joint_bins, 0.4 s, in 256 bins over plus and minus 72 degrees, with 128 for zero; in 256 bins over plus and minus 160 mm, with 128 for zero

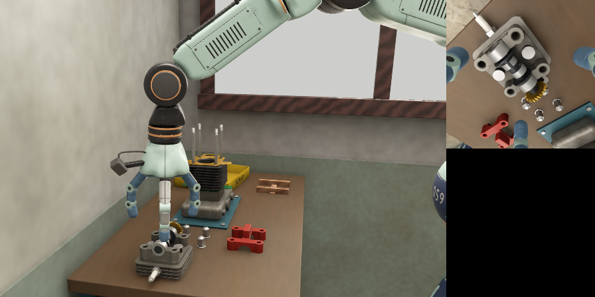R joints -8 61 59 -2 52 88, 648 91 97, 4 -1 -100, 19 -98 1, 114, tips 0 -65 147, 56 33 146, -56 33 147. Torso joints 299. Base. Camera 520 792 411, 2 -97 -25, -100 -3 1

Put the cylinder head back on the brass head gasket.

128 133 119 128 136 129 204 128 128 128 128 128 128 128 128 128 128 128 128 128
